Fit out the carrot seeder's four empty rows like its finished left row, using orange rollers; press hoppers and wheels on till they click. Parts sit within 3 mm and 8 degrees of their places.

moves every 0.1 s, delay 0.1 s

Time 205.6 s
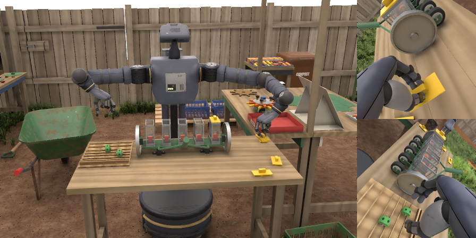C519 R400634658500600500600500507042t515518624i524575625m506575625r490540566l479539560e355604726 L603665657500600500599500512009t515464625i523440625m506441625r490458556l478458551e624612733

L457468500
L457468500500501501500
L457469501
L458469501501501500500
L457469501501501500500e495490486
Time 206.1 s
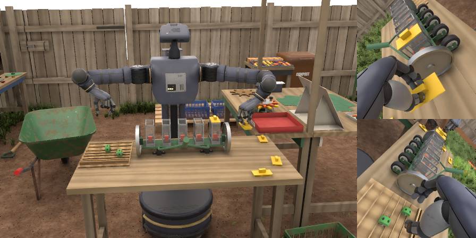C519 R400634658500600500600500507042t515518624i524575625m506575625r490540566l479539560e355604726 L580648657500600500599500511009t515464625i523440625m506441625r490458556l478458551e624609732

L456470500500501501500e494489484
L456471501500501501500e492491482
L455474501500501500500e490490480
L453479500500501500500
L451485501500501501500
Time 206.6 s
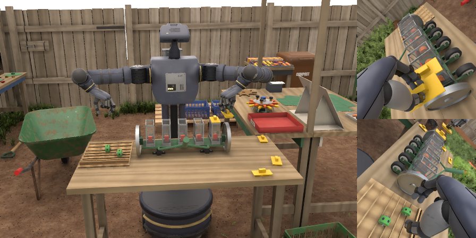C519 R400634658500600500600500507042t515518624i524575625m506575625r490540566l479539560e355604726 L555632658501600500600499509009t515464625i523440625m506441625r490458556l478458551e619603723

L450493501500501501500
L449501501500501500500
L452510501500501500500e483498477
L457517501
L470519500499501501500t500483494i499507498m500508497
